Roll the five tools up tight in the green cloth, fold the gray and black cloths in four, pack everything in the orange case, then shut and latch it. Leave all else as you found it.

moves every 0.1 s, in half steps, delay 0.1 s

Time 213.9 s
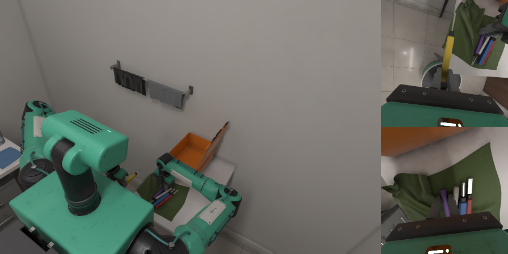C538 R487762447500600500581500441020e556694387 L436741435528596508586479453015e338657459

hold
R501498499
hold
R501498499
R501498499
hold
hold
R501498499500500500494
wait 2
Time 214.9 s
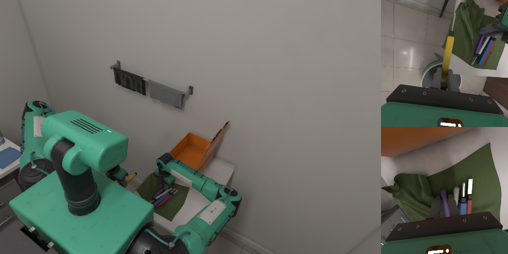C538 R487762448500600500581500441020e556694387 L436741435528596508586479453015e338657459

R500498497500500500495
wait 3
R500498497500500500496
hold
hold
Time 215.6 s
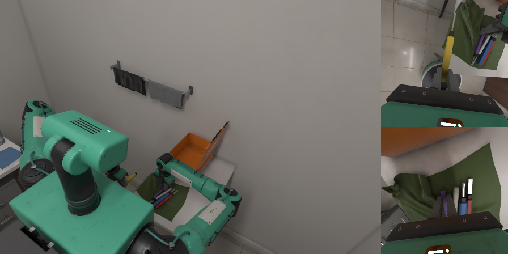C538 R487762448500600499581500441012e556694387 L436741435528596508586479453015e338657459

hold
R501492499
R503488497
R501484496
R501484496
R501486496503500500500
